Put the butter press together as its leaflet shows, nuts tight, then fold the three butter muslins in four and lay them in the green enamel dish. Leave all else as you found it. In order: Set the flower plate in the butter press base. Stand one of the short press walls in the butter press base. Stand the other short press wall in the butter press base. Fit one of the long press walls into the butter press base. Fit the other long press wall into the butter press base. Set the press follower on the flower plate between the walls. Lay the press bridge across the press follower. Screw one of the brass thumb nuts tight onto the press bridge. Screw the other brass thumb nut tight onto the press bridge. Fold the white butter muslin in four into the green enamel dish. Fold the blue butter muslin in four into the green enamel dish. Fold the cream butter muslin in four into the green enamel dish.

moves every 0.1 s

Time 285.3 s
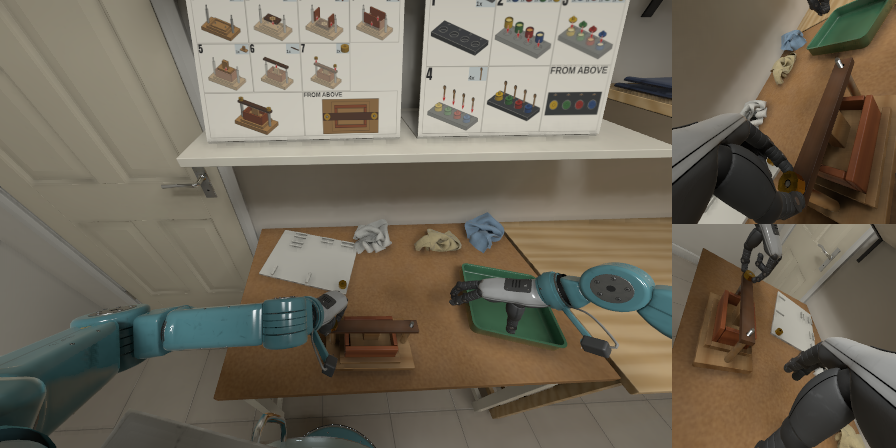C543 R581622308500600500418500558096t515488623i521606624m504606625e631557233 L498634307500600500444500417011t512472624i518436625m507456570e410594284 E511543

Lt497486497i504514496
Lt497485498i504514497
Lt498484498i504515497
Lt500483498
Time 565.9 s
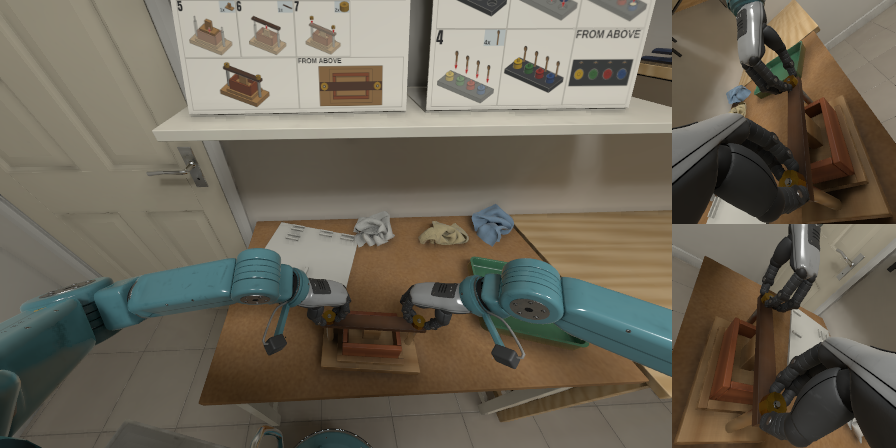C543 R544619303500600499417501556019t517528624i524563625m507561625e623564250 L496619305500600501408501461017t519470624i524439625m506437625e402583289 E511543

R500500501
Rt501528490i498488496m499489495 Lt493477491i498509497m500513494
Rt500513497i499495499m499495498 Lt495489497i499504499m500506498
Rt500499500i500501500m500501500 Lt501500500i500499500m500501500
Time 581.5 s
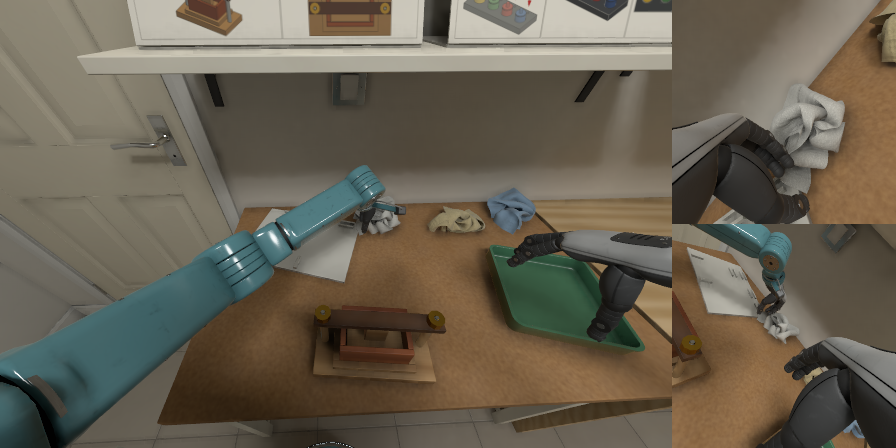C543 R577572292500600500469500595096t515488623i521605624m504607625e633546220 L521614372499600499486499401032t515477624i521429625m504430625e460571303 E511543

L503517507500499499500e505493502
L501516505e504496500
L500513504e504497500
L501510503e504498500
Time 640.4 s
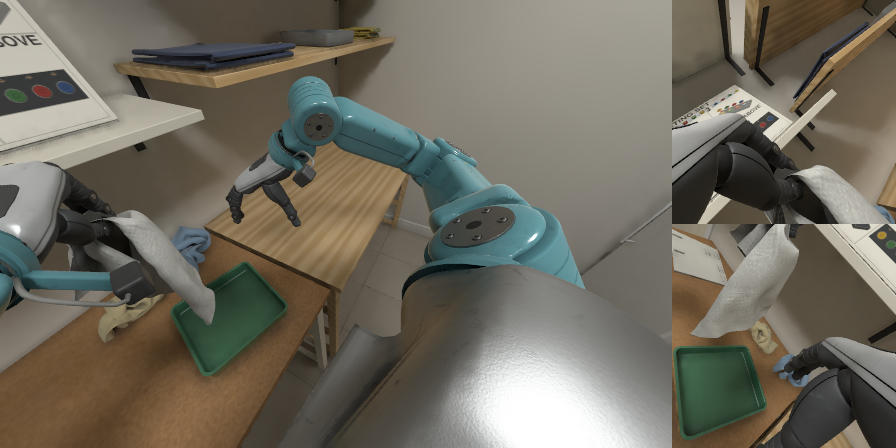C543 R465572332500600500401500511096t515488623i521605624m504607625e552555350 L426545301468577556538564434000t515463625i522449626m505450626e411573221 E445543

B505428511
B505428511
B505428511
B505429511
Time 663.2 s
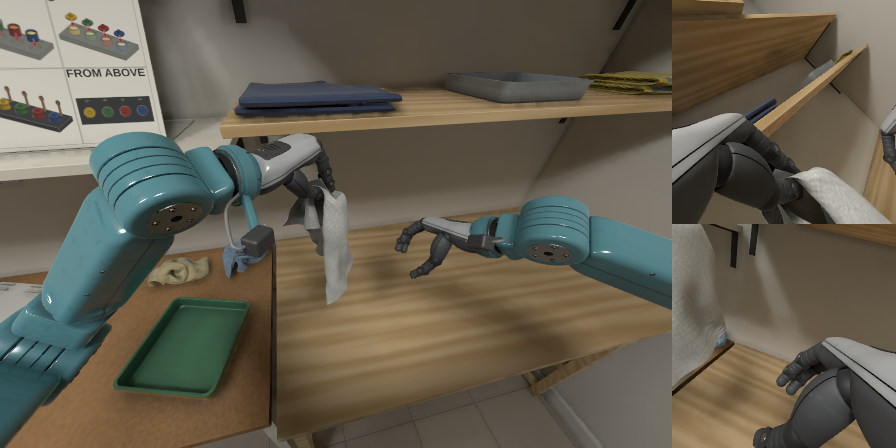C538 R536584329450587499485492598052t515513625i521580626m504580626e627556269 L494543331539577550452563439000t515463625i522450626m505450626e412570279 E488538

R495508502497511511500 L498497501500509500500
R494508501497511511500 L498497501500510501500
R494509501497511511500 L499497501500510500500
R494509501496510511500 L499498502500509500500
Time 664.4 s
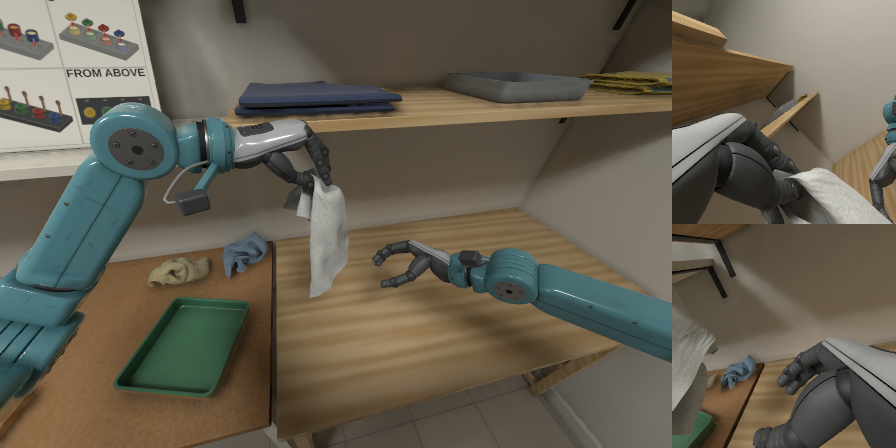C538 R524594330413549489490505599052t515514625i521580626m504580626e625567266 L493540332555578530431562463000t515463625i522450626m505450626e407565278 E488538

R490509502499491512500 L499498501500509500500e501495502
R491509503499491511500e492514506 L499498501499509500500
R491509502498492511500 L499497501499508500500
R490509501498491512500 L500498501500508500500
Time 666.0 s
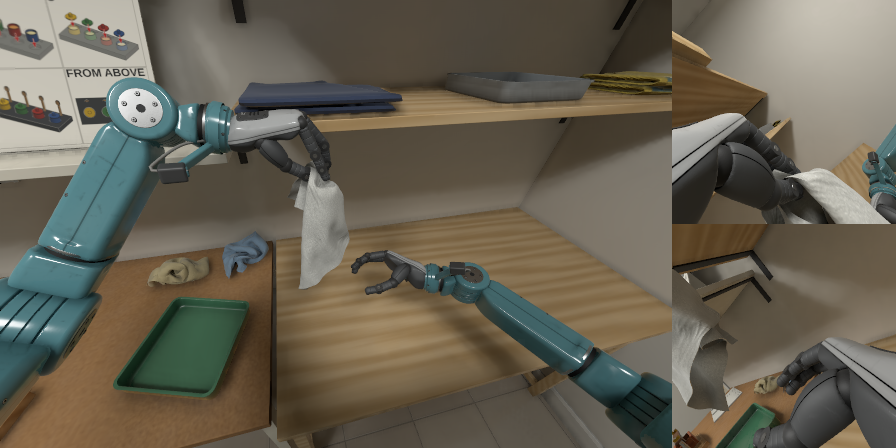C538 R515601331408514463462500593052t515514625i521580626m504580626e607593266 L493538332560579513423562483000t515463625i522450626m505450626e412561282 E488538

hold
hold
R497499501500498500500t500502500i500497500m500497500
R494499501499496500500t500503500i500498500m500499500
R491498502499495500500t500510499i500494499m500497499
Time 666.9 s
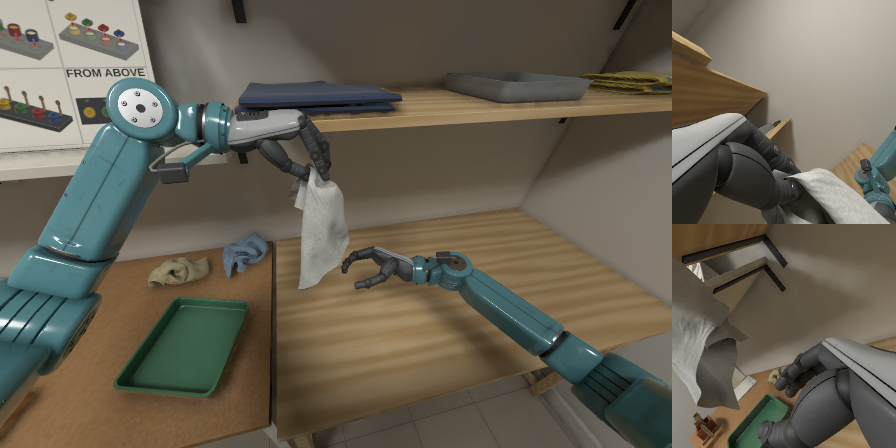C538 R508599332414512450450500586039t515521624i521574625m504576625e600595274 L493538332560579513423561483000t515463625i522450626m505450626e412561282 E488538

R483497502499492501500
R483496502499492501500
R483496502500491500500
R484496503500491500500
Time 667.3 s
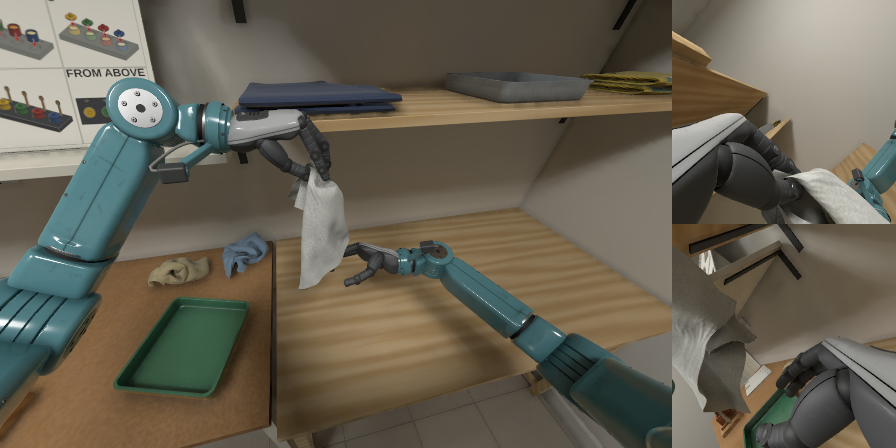C538 R501598332421511439439500579043t515518624i521576625m504576625e592595282 L493538332560579513423561483000t515463625i522450626m505450626e412561282 E488538

R484497503499491501500
R483497502499491501500
R483496502500491500500
R482496500500492500500e481493517
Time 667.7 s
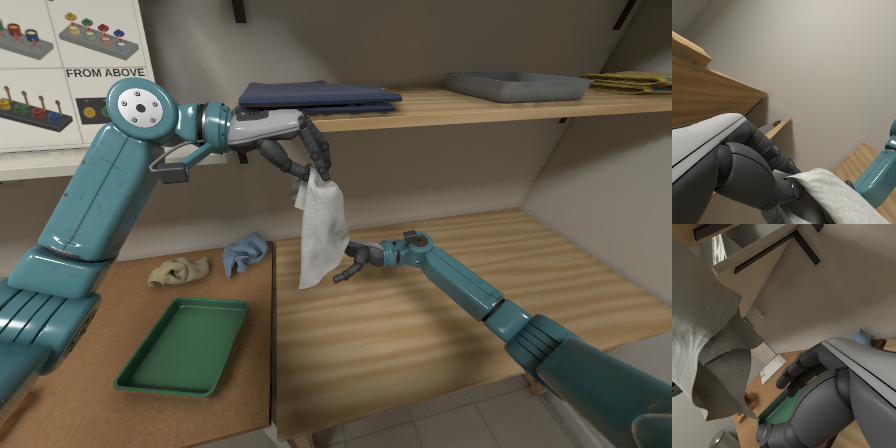C538 R494596333430510429429501570043t515518624i521576625m504576625e583594289 L493538332560579513423561483000t515463625i522450626m505450626e412561282 E488538

R481497498499492501500
R481499492499494501500
R482501487500497500500
R486501485
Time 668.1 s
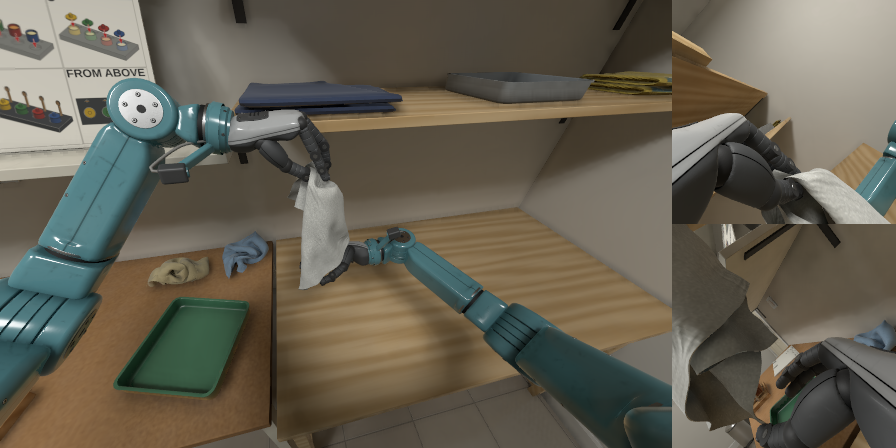C538 R487596329437508423423501563043t515518624i521576625m504576625e577593292 L493538333560579513423562483000t515463625i522450626m505450626e412561282 E488538

R489501487
R492501490
R494501493
R497501496
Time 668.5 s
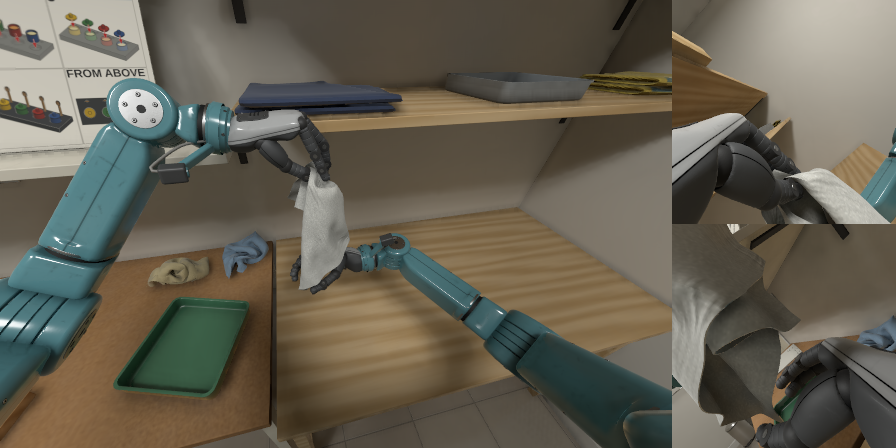C538 R483596325437509423423500564043t515518624i521576625m504576625e577595290 L493538333560579513423562483000t515463625i522450626m505450626e412561282 E488538

hold
hold
hold
R500499499t500504500i500496500m500496500
R499499498
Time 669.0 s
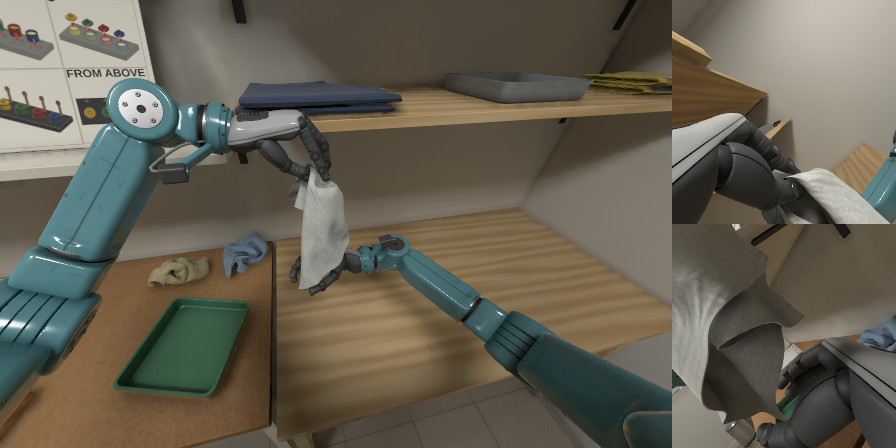C538 R482596324437509423423500564040t515520624i521574625m504575625e577595290 L493538333560579513423562483000t515463625i522450626m505450626e412561282 E488538

R498499497t500504500i500496500m500496500
R498499497t500504500i500496500m500496500
Ri500496500m500496500
Rt500503500i500496500m500496500
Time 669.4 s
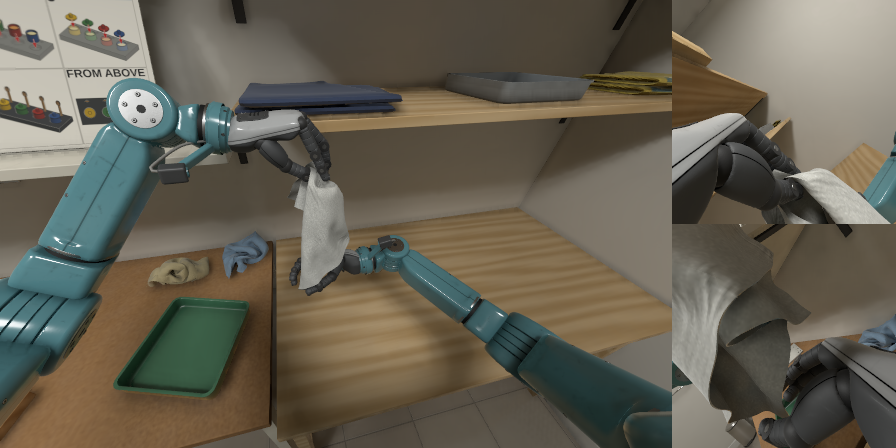C538 R482596323437509423423501564031t515524624i521569625m504570625e577596290 L493538333560579513423562483000t515463625i522450626m505450626e412561282 E488538

Rt500504500i500496500m500496500
Ri500496500m500496500
Rt500504500i500496500m500496500
Rt500504500i500496500m500496500
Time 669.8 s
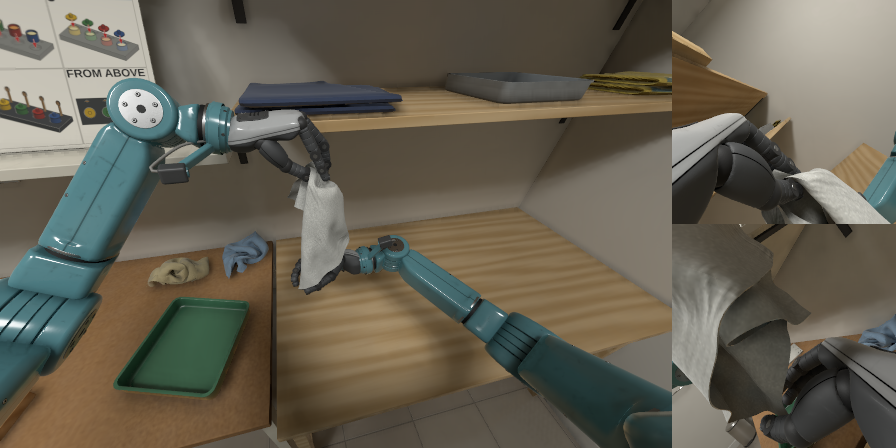C538 R482596323437509423423500564022t515528624i521565625m505565625e577596290 L493538333560579513423562483000t515463625i522450626m505450626e412561282 E488538

Rt500504500i500496500m500496500
Rt500504500i500496500m500496500
Rt500504500i500496500m500496500
Rt499504500i500496500m500496500
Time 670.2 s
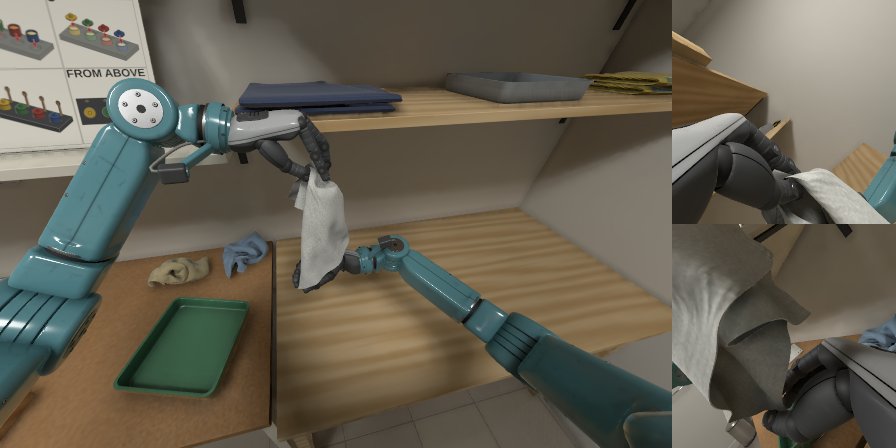C538 R482596323437509423423500564012t516533624i521560625m505560625e577596290 L493538333560579513423562483000t515463625i522450626m505450626e412561282 E488538

Rt499504500i500496500m500495500
Rt500504500i500495500m500495500
Rt500504500i500495500m500495500
Rt500504500i500495500m500495500
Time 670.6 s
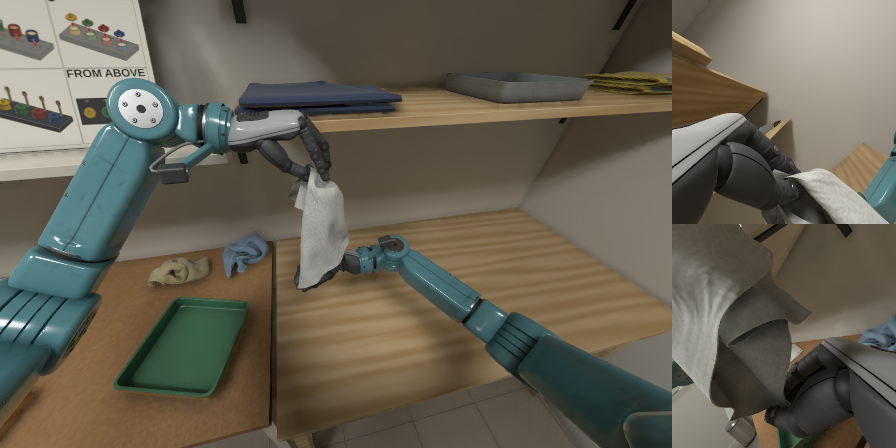C538 R482596323437509423423500564002t515537624i521554625m505554625e577596290 L493538333560579513423562483000t515463625i522450626m505450626e412561282 E488538

Rt500504500i500495500m500495500
Rt500505500i500495500m500495500
Rt500506500i500494499m500495500
Rt500507499i500494498m500495499
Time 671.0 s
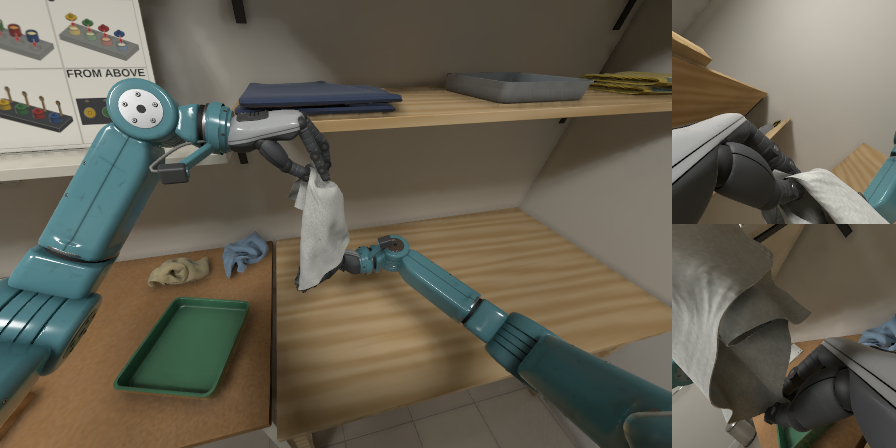C538 R482596323437509423423500564000t515537626i521551626m504551627e577596290 L493538333560579513423562483000t515463625i522450626m505450626e412561282 E488538

Rt501515495i499490496m500495497
Rt502527489i498483493m500491495
Rt503534483i497478489m501490494
hold
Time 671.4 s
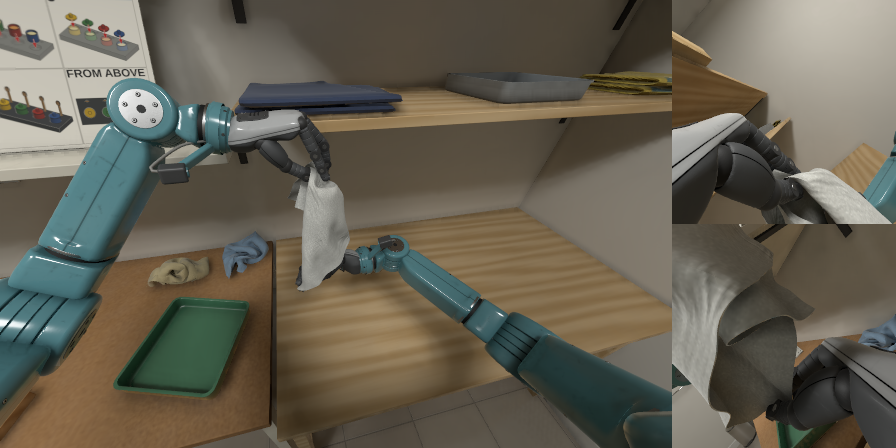C538 R482596323437509423423500564000t515541625i522549625m506548625e577596290 L493538333560579513423562483000t515463625i522450626m505450626e412561282 E488538

Rt504532484
Rt503531485
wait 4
R504498501501501499500 L498501499
R508496502503503497500 L497503498500499500500
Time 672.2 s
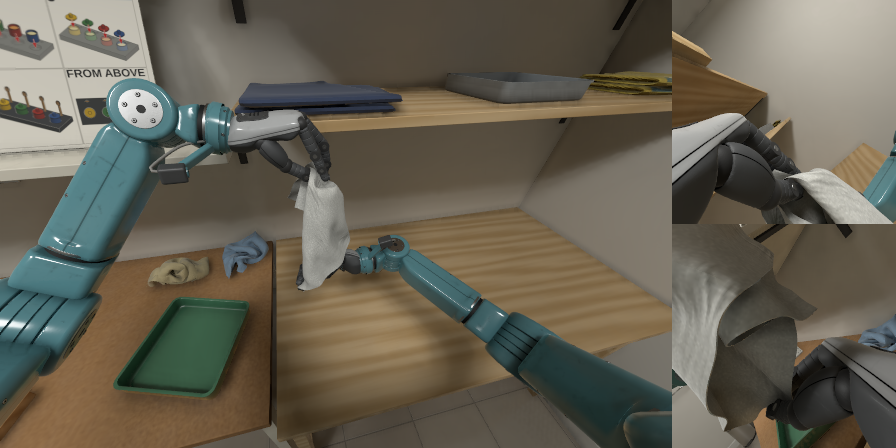C538 R482595323436509423423501564000t516541625i522549625m508548625e578595290 L493538332560579513423562483000t515463625i522450626m505450626e412562282 E488538

R513493503504506495500 L495505497500498500500
R516491503505508494500 L494507496500498500500
R519490504507509493500 L493508496500498500500
R521489505507509492500 L492509495500497500500
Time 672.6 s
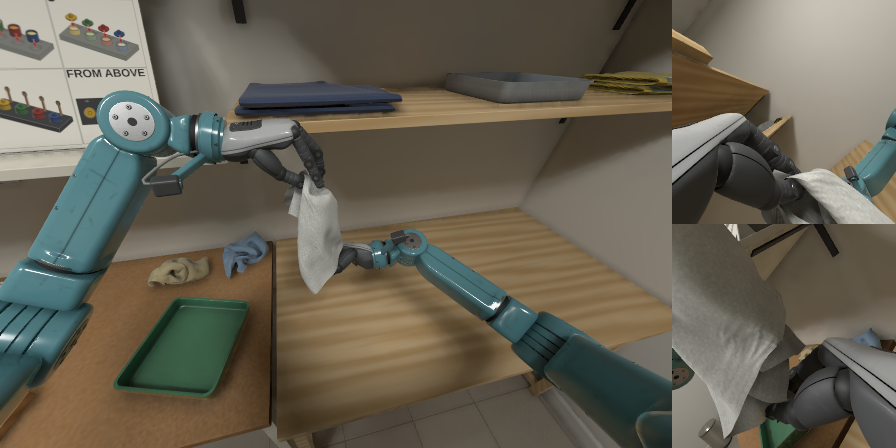C538 R489592325430521432431501572000t516541625i522549625m508548625e588592288 L490541331560579515424562481000t515463625i522450626m505450626e409564280 E488538

R522489505507509492500e533480497 L492510495500497500500
R522489505508510492500 L492510496500497500500
R522488504508510492500 L493511496499497500500
R521488504507510492500 L493511496499496501500
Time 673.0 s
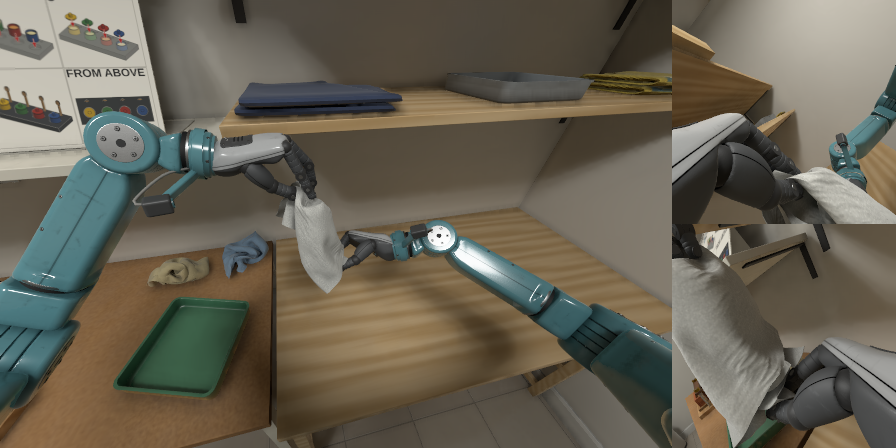C538 R498588328424537446442500581000t516541625i522549625m508548625e602583286 L487545329559579518425562477000t515463625i522450626m505450626e405568276 E488538

R521489504507510492500 L494511496500496501500
R521488504508510492500 L494511496500496500500
R520486504508509492500 L494512497500496500500
R519484504507509492500 L494512497500495501500
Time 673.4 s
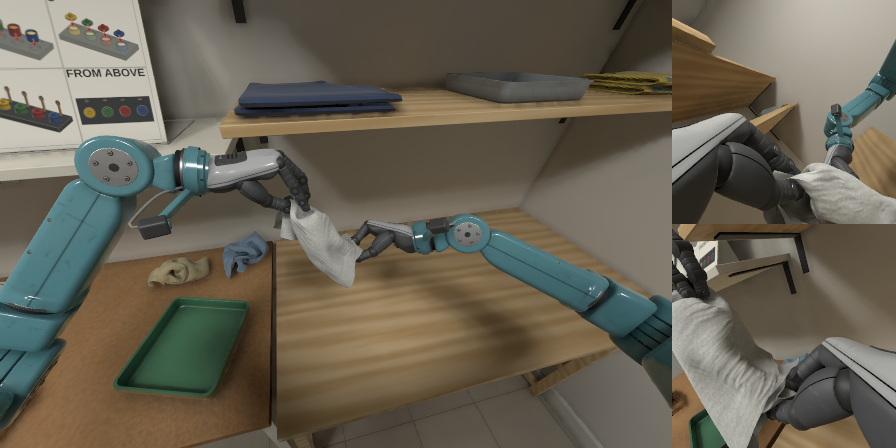C538 R507583330423551462454497589000t516541625i522549625m508548625e612573283 L484550328557579521426561472000t515463625i522450626m505450626e401572272 E488538

R516481504507509491500 L495511497499495501500
R514476503508509491500 L496511497499495501500
R512472502508508490500 L496511498500495501500e491503491
R511469502508508490500 L496511498500496501500
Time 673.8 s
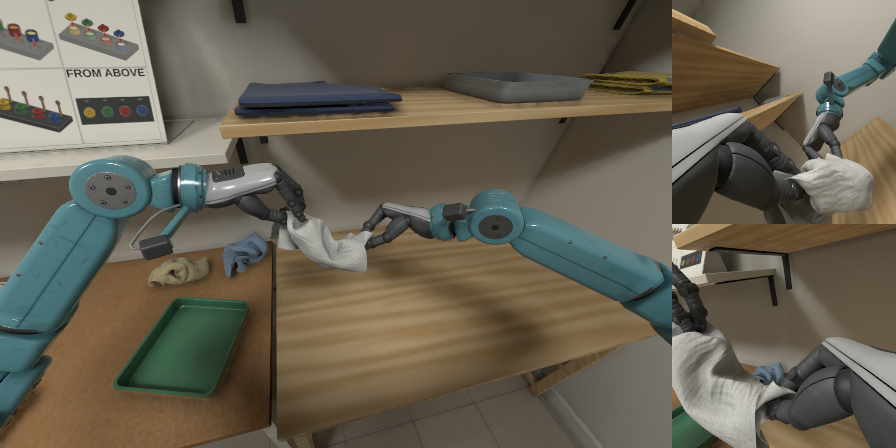C538 R513574332427565479466492594000t516541625i522549625m507547625e617564282 L482555327554580525427560466000t515463625i522450626m505450626e398574268 E488538

R510468502508508490500 L497512498499496501500
R509468502508508490500 L497512498499495501500
R509468502508508490500 L497511498500495501500
R509468502507508491500 L496510498500495501500
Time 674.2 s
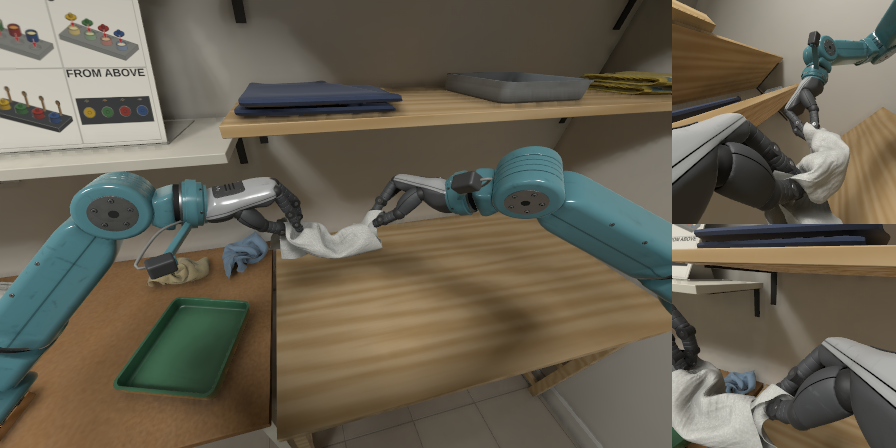C538 R518561334436577496476485596000t516541625i522549625m507547625e617558286 L481560326551581528429559461000t515463625i522450626m505450626e395576265 E488538

R507472501506507492500 L497509498500496501500
R506477501506506493500 L498508499499497501500
R505483501504504494500 L498507500499497501500
R503488501503503496500 L498505499
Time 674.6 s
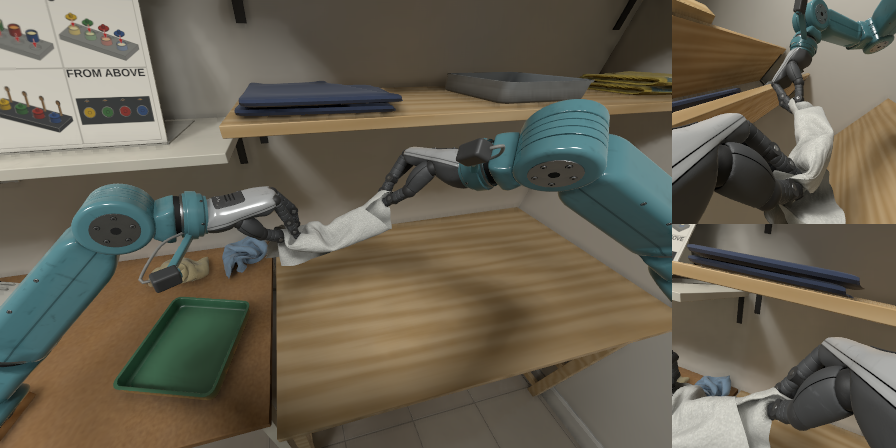C538 R521551335444583508482479596000t516541625i522549625m507547624e614553290 L479564326549582530431557456000t515463625i522450626m505450626e394578262 E488538

R501494500
hold
hold
hold
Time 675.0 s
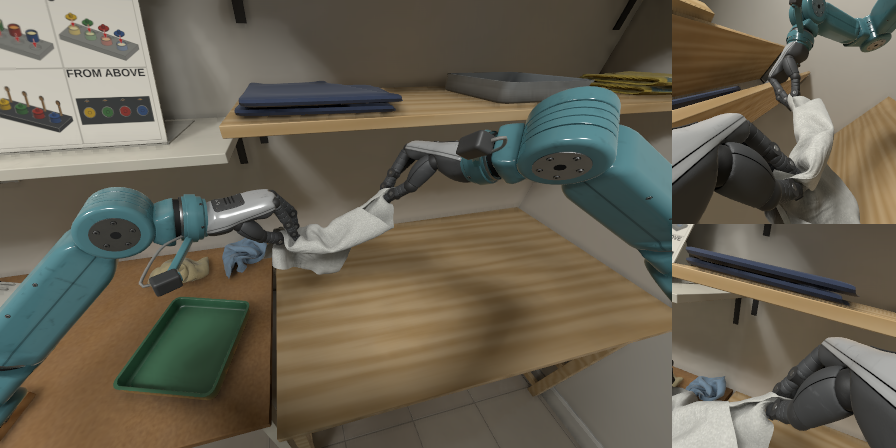C538 R521549335446583510483478596000t516541625i522549625m507547624e613552291 L479564325548582530431557456000t515463625i522450626m505450626e394578262 E488538

hold
Lt504469486i496521490m500511494
Lt502485494i498506497m499498498
Lt500511499i500482501m498481500
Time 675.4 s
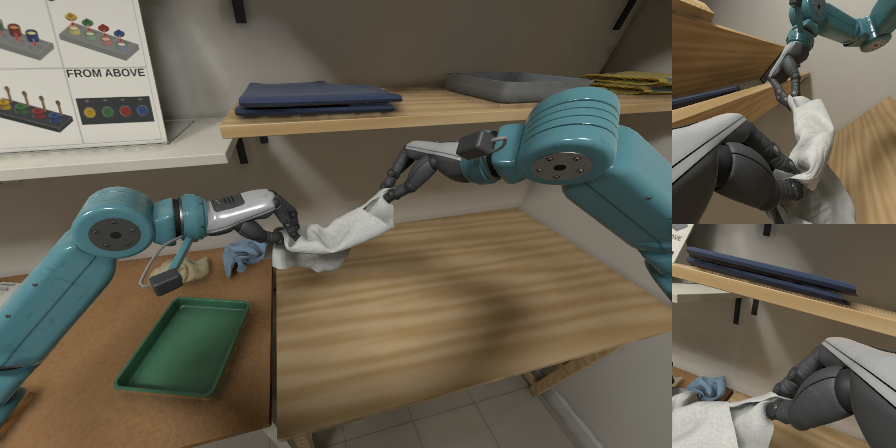C538 R521549335446583510483478596000t516541625i522549625m507547624e613552291 L479564325548582530431557456000t515463625i522449626m507449626e394578262 E488538

Lt500526500i499473501m498472501
Lt500531500i499471499m499472499
Lt500519500i499481499m499484499
Lm499493498
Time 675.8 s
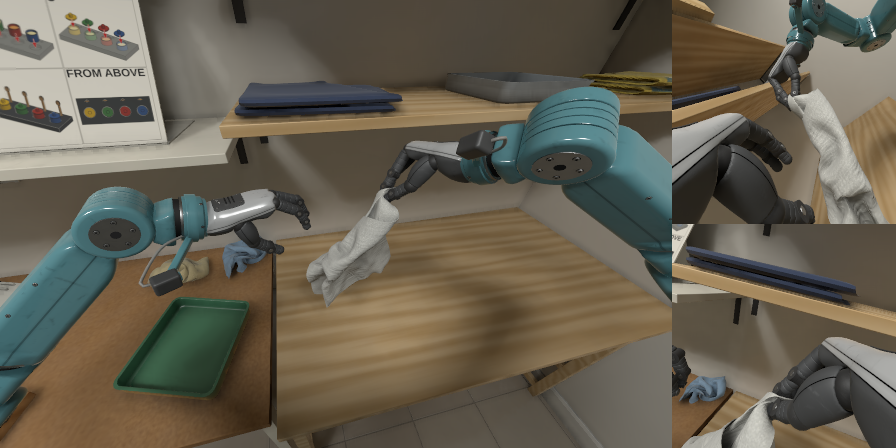C538 R521549335446583510483478596000t516541625i522549625m507547624e613552291 L479564325548582530431557456054t515489625i521420626m504419626e394578262 E488538

Lm500498500
hold
hold
hold
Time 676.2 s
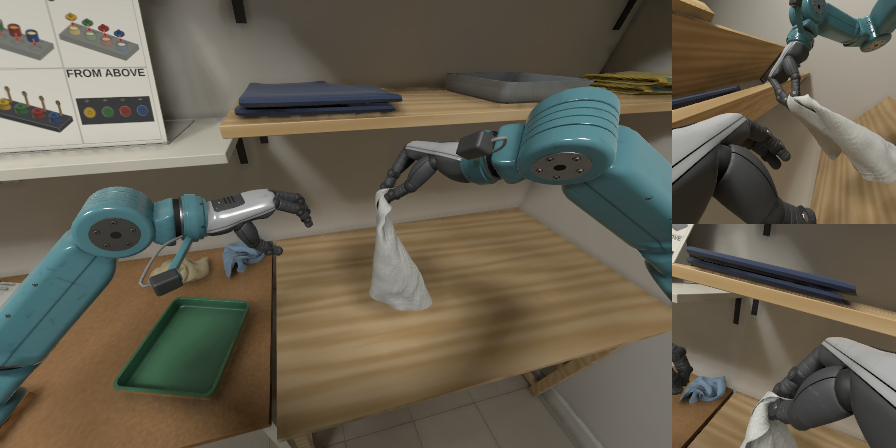C538 R521549335446583510483478596000t516541625i522549625m507547624e613552291 L479564325548582530431557456058t515490624i521417626m504417626e394578262 E488538

hold
R500499500 L500501500500499500500
R500498500501501499500 L499502499500497501500
R499496500501501498500 L497504497499495501500
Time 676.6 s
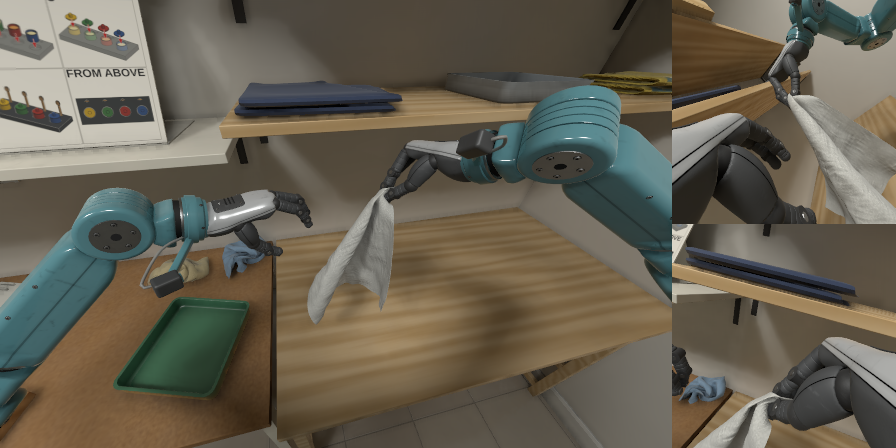C538 R521549335446584510484477596000t516541625i522549625m507547624e613552291 L479564325547582531431557455058t515490625i521417626m504417626e394578262 E488538

R498494499501501498500 L494507495496493501500
R498492499501501498500 L492509495494492500500
R498491499502501497500 L490510495492492498500
R498490500502502496500 L489510496491493495500
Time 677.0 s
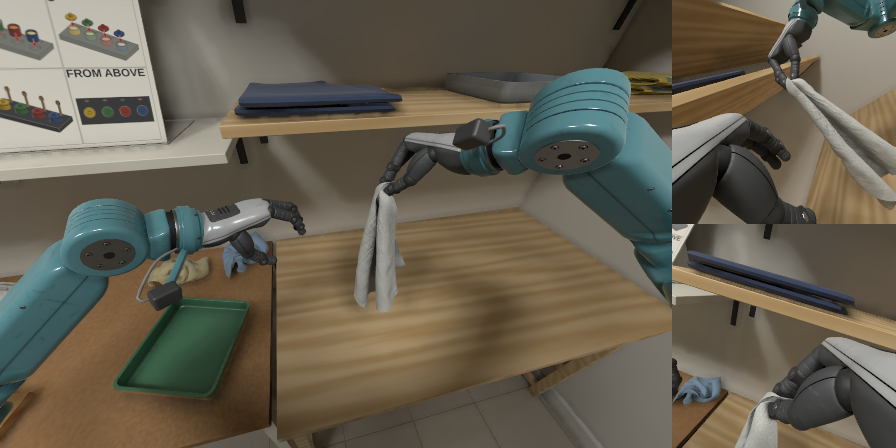C538 R521546335449585513484476596000t516541625i522549625m507547624e611551294 L476568323544585530437553443058t515490625i521417626m504417626e391580258 E488538

R498490499502502496500 L490510496490494493500
R498490499502502497500 L490511496490494493500
R498490499502501497500 L490510496490493493500
R498490499502501497500 L489510496490493493500
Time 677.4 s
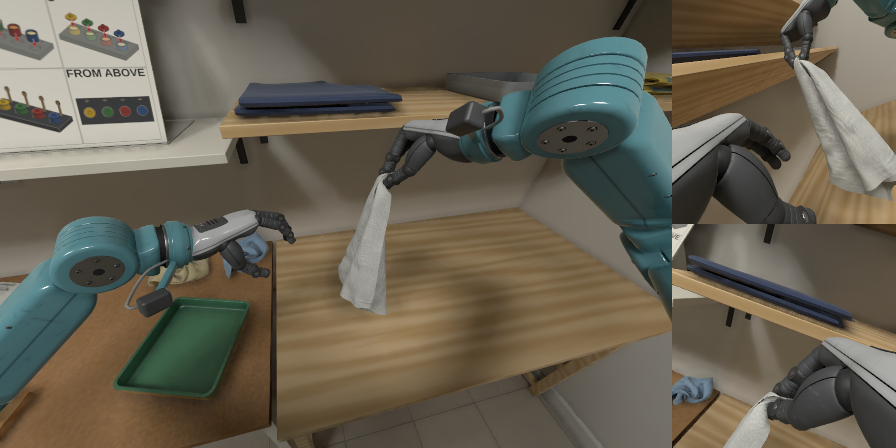C538 R520542335454587517485474595000t516541625i522549625m507547624e607548298 L471573321551583522449550430058t515490625i521417626m504417626e389583252 E488538

R497491499502502497500 L489510496490494493500
R498490500502502497500 L490511496490494493500
R498490500502501497500 L489511496490493494500
R498490499502501497500 L489510496490493494500
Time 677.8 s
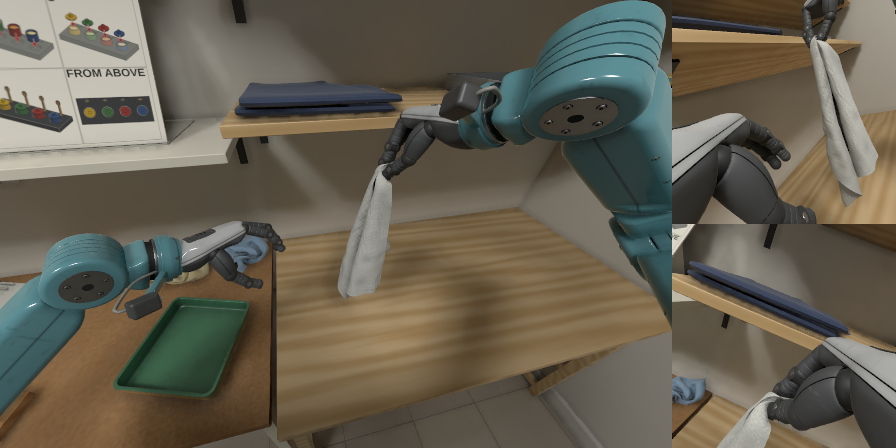C538 R519537334458588520486472595000t516541625i522549625m507547624e603544301 L467577319557581515461543419058t515490625i521417626m504417626e387585246 E488538

R498490499502502496500 L489510496491494493500
R497490499502502496500 L490511496491494493500
R497490499502502497500 L490511496490493493500
R498490499502502497500 L489510496490493493500
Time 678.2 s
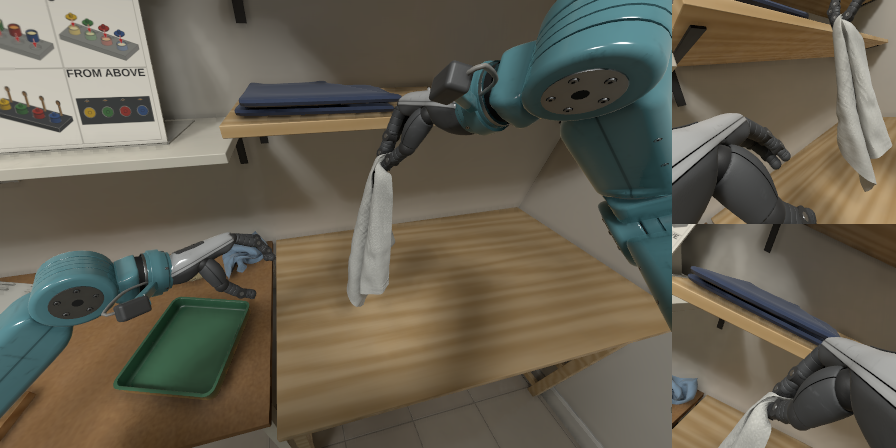C538 R519533334463590524487470594000t516541625i522549625m507547624e599540304 L463581317564576510473534410058t515490625i521417626m504417626e385587240 E488538

R498490499502502497500 L490510496490494493500
R498491499502501497500 L490510496490494494500
R498492500502501497500 L491510496492494495500
R499493500 L493508497494495495500
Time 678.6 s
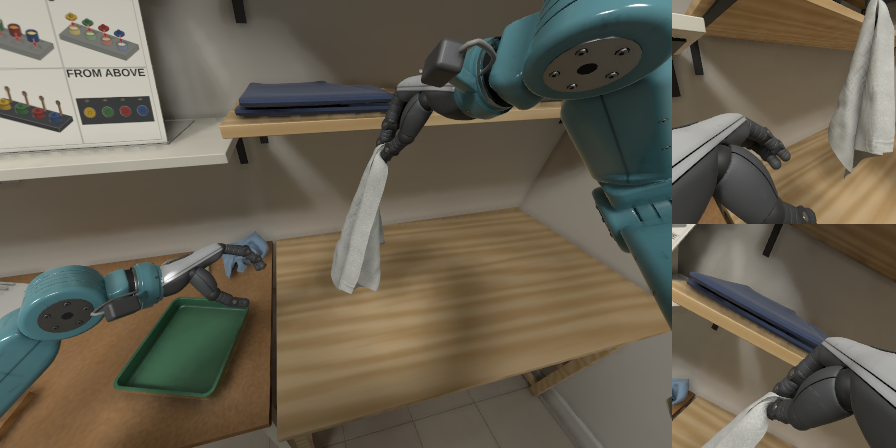C538 R518529334468591527488468594000t516541625i522549625m507547624e596537306 L459585315571571506484523404058t515490625i521417626m504417626e384587234 E488538

R499495500501501499500 L495505498495497496500
R499497500501501499500 L496504498496498498500
L498502499
hold
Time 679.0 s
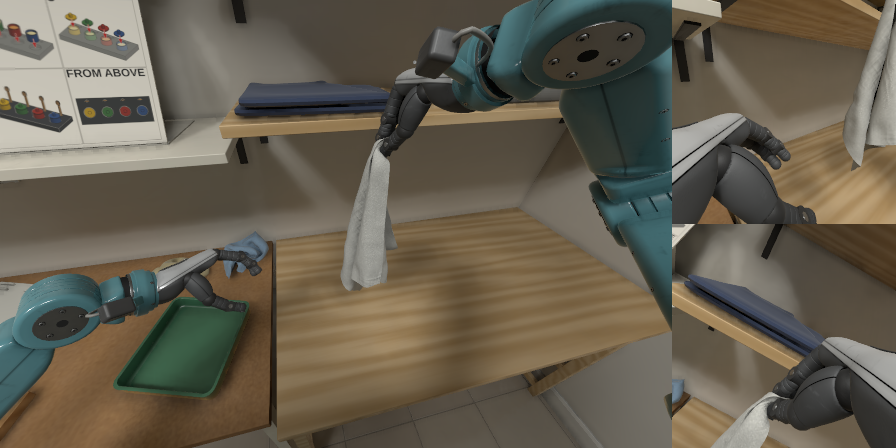C538 R518528334469591529488467594000t516541625i522549625m507547624e595535307 L457587314573568505489518402058t515490625i521417626m504417626e383587232 E488538

hold
hold
hold
hold
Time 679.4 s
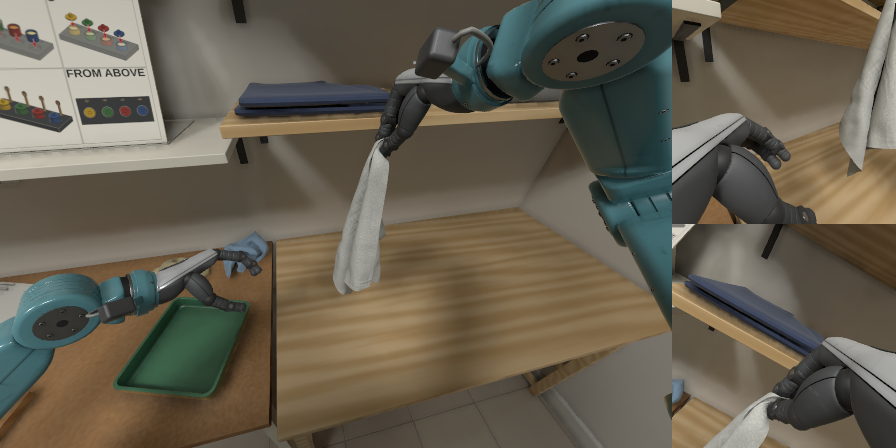C538 R518528334469591529488467594000t516541625i522549625m507547624e595535307 L457587314573568505489519402058t515490625i521417626m504417626e383587232 E488538

hold
hold
hold
hold
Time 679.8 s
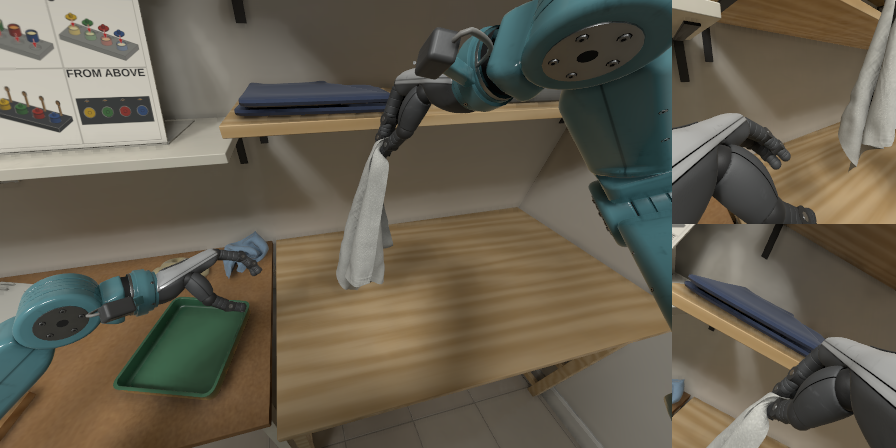C538 R518528334469591529488467594000t516541625i522549625m507547624e595535307 L457587314573568505489519402058t515490625i521417626m504417626e383587232 E488538

hold
hold
hold
hold
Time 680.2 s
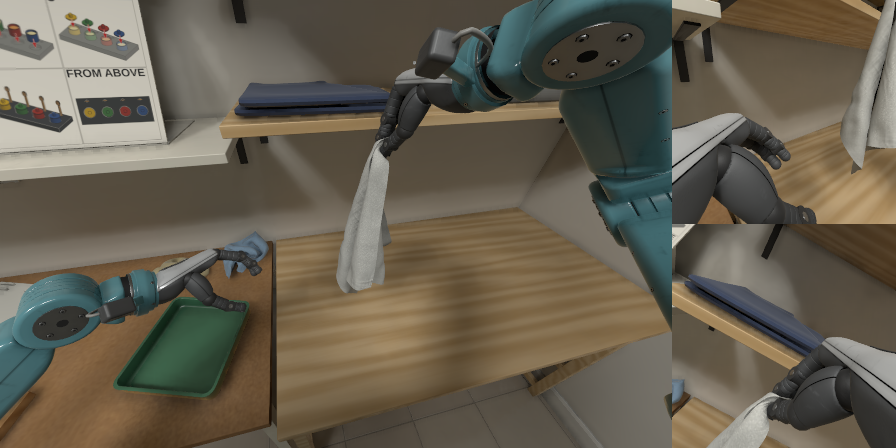C538 R518528334469591529488467594000t516541625i522549625m507547624e595535307 L457587314573568505489519402058t515490625i521417626m504417626e383587232 E488538

hold
hold
hold
hold
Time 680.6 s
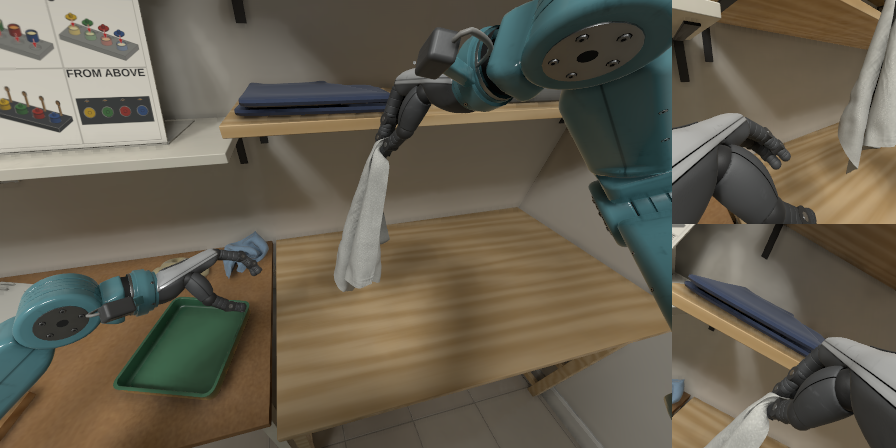C538 R518528334469591529488467594000t516541625i522549625m507547624e595535307 L457587314573568505489519402058t515490625i521417626m504417626e383587232 E488538

hold
hold
hold
hold
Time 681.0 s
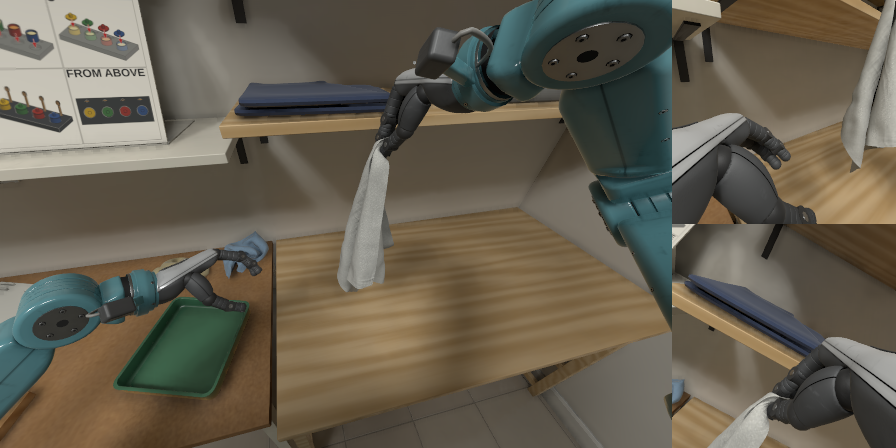C538 R518528334469591529488467594000t516541625i522549625m507547624e595535307 L457587314573568505489519402058t515490625i521417626m504417626e383587232 E488538

hold
hold
hold
hold
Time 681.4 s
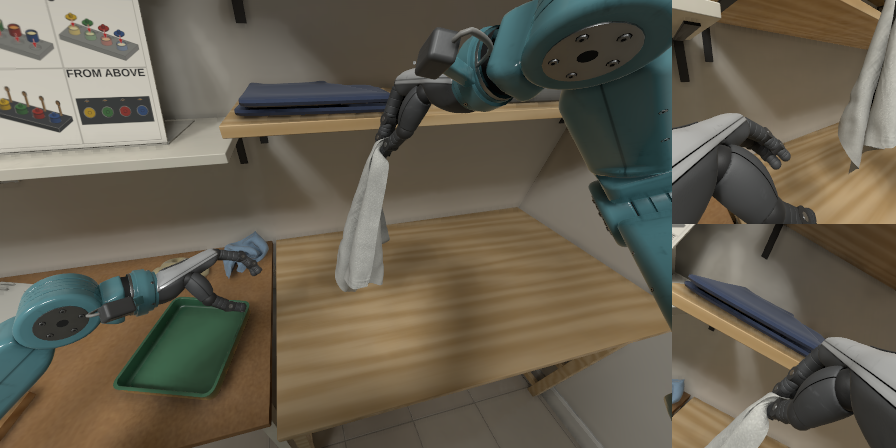C538 R518528334469591529488467594000t516541625i522549625m507547624e595535307 L457587314573568505489519402058t515490625i521417626m504417626e383587232 E488538

hold
hold
hold
hold
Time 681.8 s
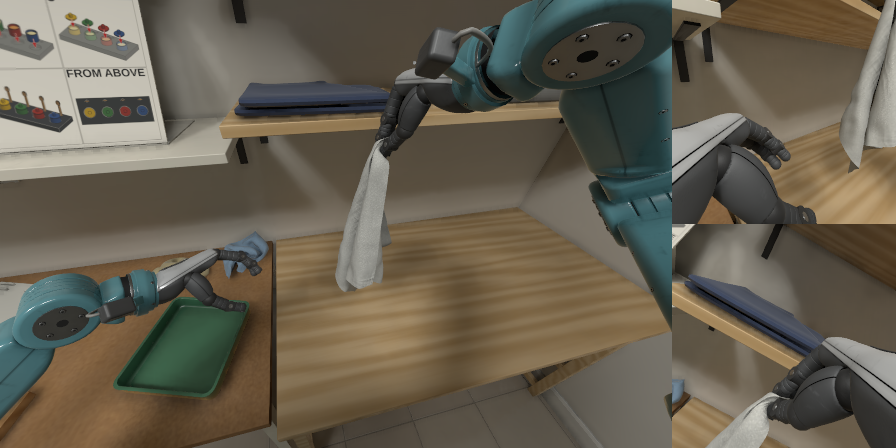C538 R518528334469591529488467594000t516541625i522549625m507547624e595535307 L457587314573568505489519402058t515490625i521417626m504417626e383587232 E488538

hold
hold
hold
hold
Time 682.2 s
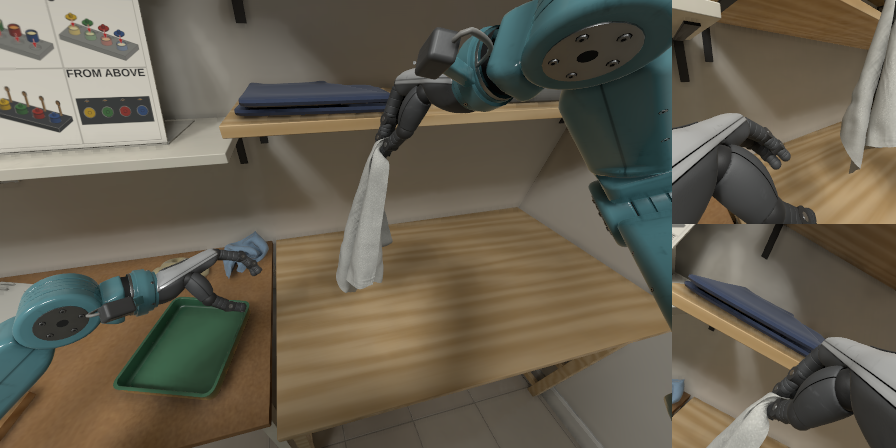C538 R518528334469591529488467594000t516541625i522549625m507547624e595535307 L457587314573568505489519402058t515490625i521417626m504417626e383587232 E488538

hold
hold
hold
hold
hold
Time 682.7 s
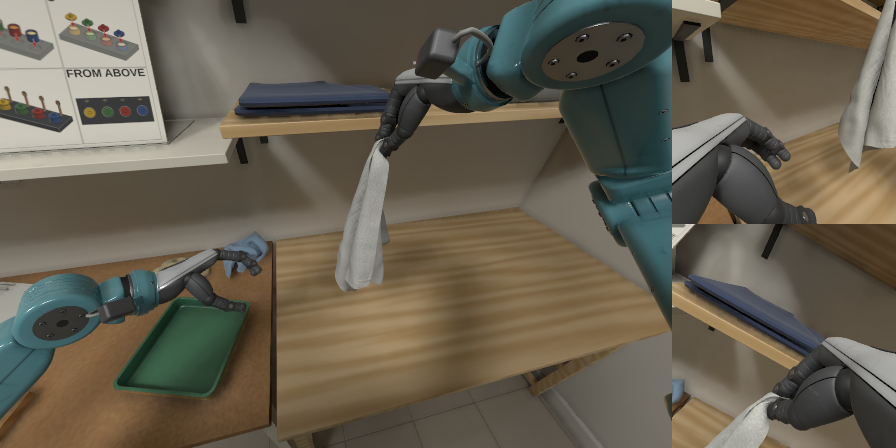C538 R518528334469591529488467594000t516541625i522549625m507547624e595535307 L457587314573568505489519402058t515490625i521417626m504417626e383587232 E488538

hold
hold
hold
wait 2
R500500500501499498500 L501501500500499499500t500499500
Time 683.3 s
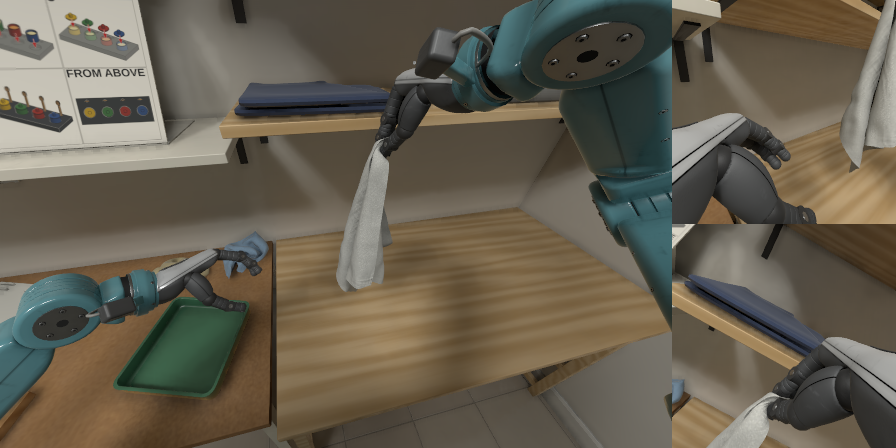C538 R518528334469591529488467594000t516541625i522549625m507547624e595535307 L457587314573568505489519402058t515490625i521417626m504417626e383587232 E488538

R501501501502498496500 L503501500500498498500t501491499i500505499m500503499
R501502502503497495500 L505502500500497497500t500497500i500502500m500503500
R502503502504496493500 L506503501500496497500t500493500i500504500m500503500
R502504503506495492500 L507503501499496497500t501484498i500510499m500507499
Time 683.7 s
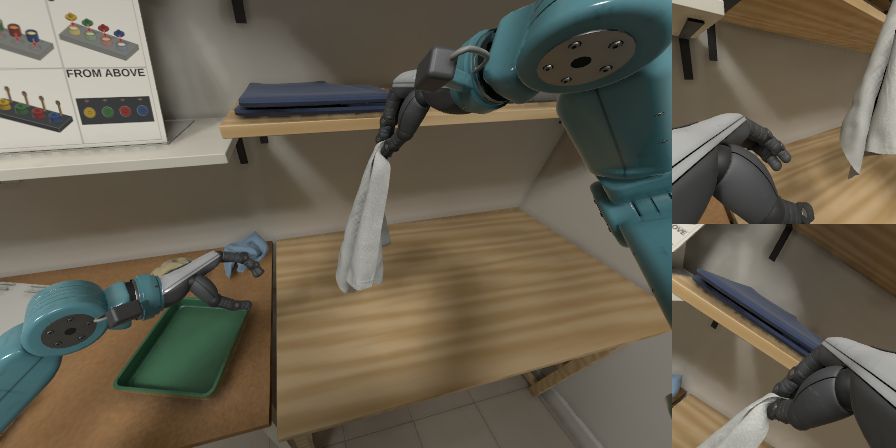C538 R518529335475592531482464591000t516541625i522549625m507547625e595535306 L459588315575566508494519402050t515485624i521420625m504420625e385590231 E488538

R502504503506494491500 L508504501499495496500t500501500i500501500m500501500
R502504503506493491500 L509504500500495496500
R502504503506494491500 L509504500500495496500
R502504503507494491500 L508504501500495496500
